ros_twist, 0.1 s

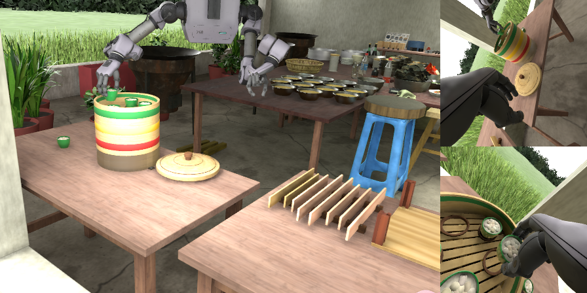R 447 -513 305, 1 0 -100, 76 -65 1, 52, tips 15 12 124, 23 80 125, 5 78 125, -12 43 56, -28 40 51. L 535 130 321, 35 0 -94, 0 100 -1, 32, tips 15 -23 124, 23 -70 125, 5 -70 126, -11 -40 66, -27 -37 59. Base. Camera 2208 -431 711, -91 22 -35, 21 98 5

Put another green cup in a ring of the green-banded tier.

right_twist: {linear: {x: -0.006, y: 0.015, z: -0.120}, angular: {x: 0.00, y: 0.00, z: 0.00}}
right_gripper: {position: 0.038}
right_thumb: {thumb_x: 0.000, thumb_y: 0.000, thumb_z: 0.000}
right_index: {index_x: 0.000, index_y: 0.000, index_z: 0.000}
right_middle: {middle_x: 0.000, middle_y: 0.000, middle_z: 0.000}
right_ring: {ring_x: 0.000, ring_y: 0.000, ring_z: 0.000}
right_little: {little_x: 0.000, little_y: 0.000, little_z: 0.000}
left_twist: {linear: {x: 0.000, y: 0.000, z: 0.000}, angular: {x: 0.00, y: 0.00, z: 0.00}}
left_gripper: {position: 0.032}
left_thumb: {thumb_x: 0.000, thumb_y: 0.000, thumb_z: 0.000}
left_index: {index_x: 0.000, index_y: 0.000, index_z: 0.000}
left_middle: {middle_x: 0.000, middle_y: 0.000, middle_z: 0.000}
left_ring: {ring_x: 0.000, ring_y: 0.000, ring_z: 0.000}
left_little: {little_x: 0.000, little_y: 0.000, little_z: 0.000}
cmd_vel: {linear: {x: 0.000, y: 0.000}, angular: {z: 0.00}}
